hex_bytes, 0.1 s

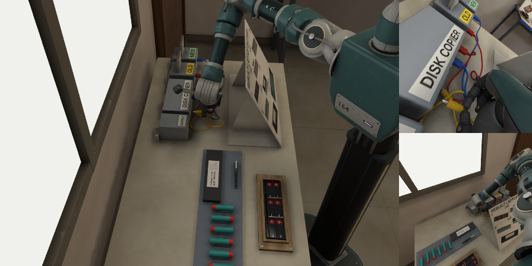R 27 972 1065, -3 100 1, 16 0 99, 0, tips 17 36 106, 19 52 108, 7 44 66, -10 42 59, -21 40 53. Base. Camera 1012, 0 71 70, 100 -1 0

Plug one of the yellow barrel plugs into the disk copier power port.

8167FB8278167E081FFFF800800800800800800800800800800800800800800800800800800
